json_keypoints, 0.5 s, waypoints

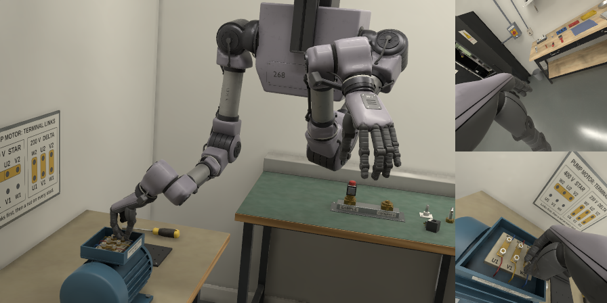R 353 -399 213, 0 0 -100, 3 -100 0, 4, tips 13 36 125, 21 56 125, 5 55 125, -12 43 55, -28 40 51. L 565 263 599, 0 0 -100, -80 -61 0, 96, tips 15 12 123, 26 -105 124, 5 -106 125, -16 -106 122, -40 -102 103. Base. Camera 1638 437 883, -89 -37 -26, -40 91 7
{"right": {"points": [353.1, -399.1, 333.0, 353.0, -387.2, 213.0, 353.8, -411.4, 213.0], "thumb": [12.6, 36.3, 125.3], "index": [21.2, 55.8, 125.5], "middle": [5.0, 55.3, 125.0], "ring": [-11.8, 42.7, 55.4], "little": [-27.8, 40.5, 50.8]}, "left": {"points": [564.5, 263.0, 719.4, 518.5, 227.8, 599.4, 610.9, 298.1, 599.5], "thumb": [15.0, 12.0, 123.1], "index": [25.9, -105.4, 124.4], "middle": [5.0, -106.2, 125.3], "ring": [-16.1, -106.3, 121.7], "little": [-39.7, -102.0, 103.2]}, "base": [0.0, 0.0, 0.000]}

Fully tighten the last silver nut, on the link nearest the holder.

{"right": {"points": [351.2, -400.3, 341.0, 351.0, -382.3, 221.0, 352.1, -418.0, 221.0], "thumb": [14.9, 31.6, 124.2], "index": [22.2, 62.2, 125.3], "middle": [5.0, 61.5, 125.0], "ring": [-11.8, 41.7, 60.4], "little": [-26.8, 38.5, 55.8]}, "left": {"points": [564.3, 262.8, 719.2, 518.3, 227.6, 599.2, 610.6, 297.9, 599.3]}, "base": [-0.4, 0.0, 0.000]}
